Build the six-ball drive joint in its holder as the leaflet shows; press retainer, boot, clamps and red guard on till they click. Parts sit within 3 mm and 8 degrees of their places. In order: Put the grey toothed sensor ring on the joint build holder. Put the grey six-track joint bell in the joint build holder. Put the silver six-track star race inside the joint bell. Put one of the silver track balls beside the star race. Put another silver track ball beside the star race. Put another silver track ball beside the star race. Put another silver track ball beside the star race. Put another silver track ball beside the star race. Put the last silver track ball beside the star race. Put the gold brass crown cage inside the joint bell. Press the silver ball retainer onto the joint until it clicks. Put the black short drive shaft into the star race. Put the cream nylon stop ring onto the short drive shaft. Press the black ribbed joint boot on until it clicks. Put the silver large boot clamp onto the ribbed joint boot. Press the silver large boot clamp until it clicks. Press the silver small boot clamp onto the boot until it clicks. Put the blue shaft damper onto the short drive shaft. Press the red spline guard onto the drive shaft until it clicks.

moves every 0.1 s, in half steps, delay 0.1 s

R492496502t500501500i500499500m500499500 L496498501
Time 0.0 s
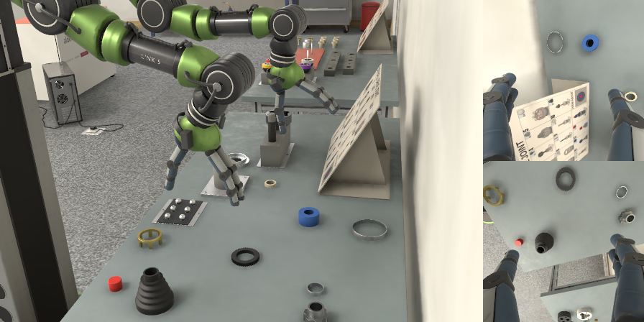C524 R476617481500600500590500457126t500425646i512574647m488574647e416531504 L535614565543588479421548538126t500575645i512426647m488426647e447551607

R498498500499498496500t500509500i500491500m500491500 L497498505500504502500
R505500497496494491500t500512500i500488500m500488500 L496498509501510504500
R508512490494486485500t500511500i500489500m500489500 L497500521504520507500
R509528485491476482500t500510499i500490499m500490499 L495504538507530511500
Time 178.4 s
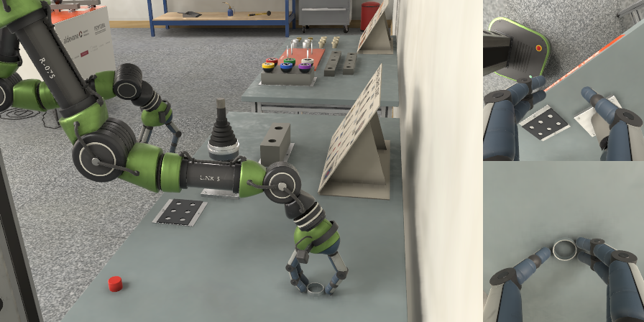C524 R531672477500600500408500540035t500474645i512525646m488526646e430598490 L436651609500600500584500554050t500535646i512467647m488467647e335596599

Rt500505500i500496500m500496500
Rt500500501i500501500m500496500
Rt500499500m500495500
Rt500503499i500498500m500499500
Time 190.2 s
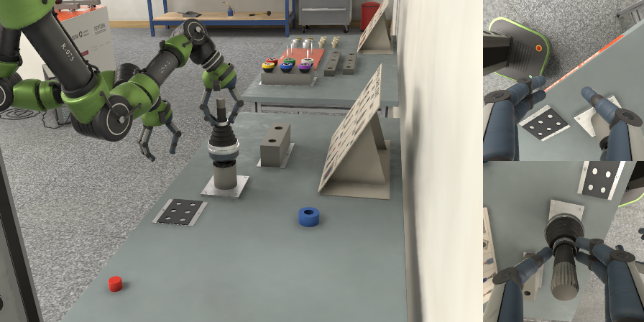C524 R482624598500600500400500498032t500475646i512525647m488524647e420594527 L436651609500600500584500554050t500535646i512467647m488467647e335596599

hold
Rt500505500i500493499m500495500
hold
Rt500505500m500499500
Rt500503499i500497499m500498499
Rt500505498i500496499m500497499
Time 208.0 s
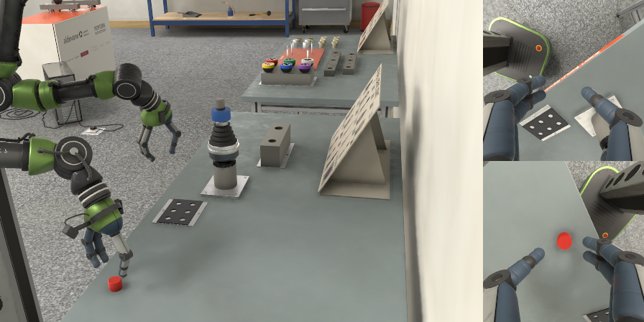C524 R425661485500600500422500563054t500464645i512535647m488536647e335575472 L435651609500600500584500554050t500535646i512467647m488467647e335596599

R503524503
R505542503t500505500i500495500m500495500
R503550503t500505500i500495500m500494500
R502548501t500504499i500497499m500497499
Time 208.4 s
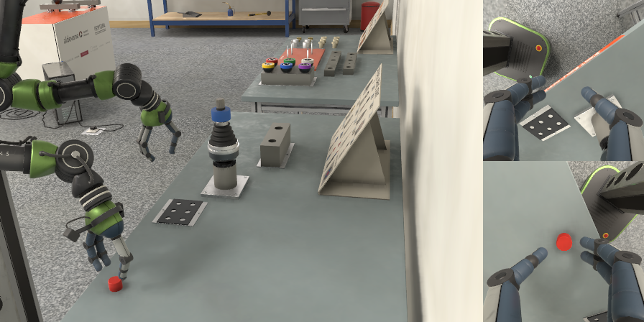C524 R425663486500600500422500563046t500469646i512531647m488531647e336576471 L435651609500600500584500554050t500535646i512467647m488467647e335596599

R500538502t500515495i500489497m500488497
R500524500t500505499i500496499m500496499
Rt500513496i500490498m500489497
Rt500493503i500503502m500503502
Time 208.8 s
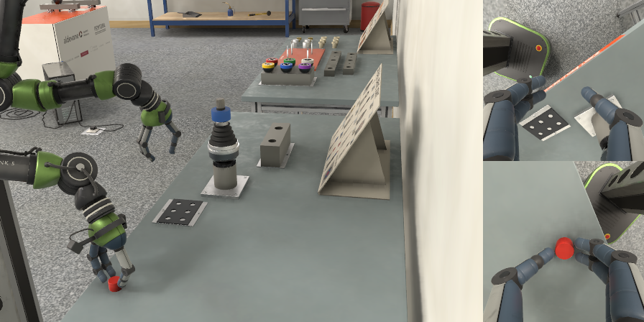C524 R426670486500600500422500563027t500479643i512523645m488523645e338578471 L435651609500600500584500554050t500535646i512467647m488467647e335596599

Rm500504502
Rt500490503i500506502m500506502
Rt500496500i500502500m500503500
Rt500499500m500501500
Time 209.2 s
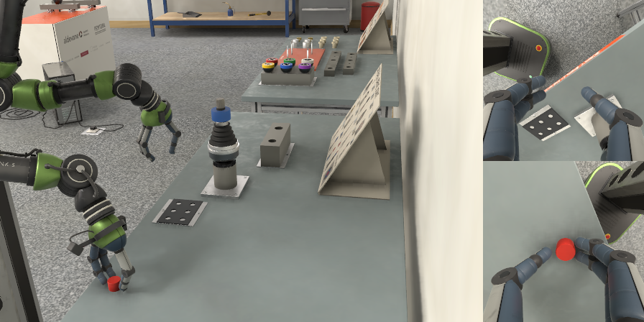C524 R426671486500600500422500563036t500472646i512526647m488526647e338578471 L435651609500600500584500554050t500535646i512467647m488467647e335596599

Rt500501500
R500500502
R503502503
hold
hold
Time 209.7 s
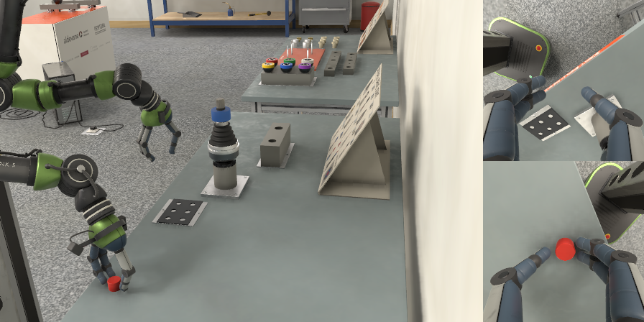C524 R426671486500600500422500563036t500473646i512526646m488526647e339578471 L435651609500600500584500554050t500535646i512467647m488467647e335596599

hold
hold
Rt500506500i500496500m500495500
hold
Rt500506500i500496500m500495500
